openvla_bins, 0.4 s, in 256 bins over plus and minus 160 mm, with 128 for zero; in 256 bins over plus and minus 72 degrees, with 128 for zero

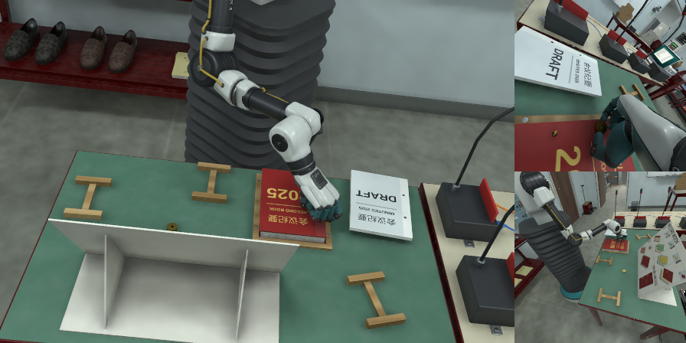R 142 106 1370, -11 74 66, 80 46 -38, 10, tips 17 29 105, 18 65 107, 6 44 71, -10 41 64, -21 39 57. Base. Camera 991, 11 -74 -66

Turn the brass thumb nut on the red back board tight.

127 127 129 120 186 180 0 129 130 128 128 126 127 128 128 124 128 128 125 128 128 126 128 128 128
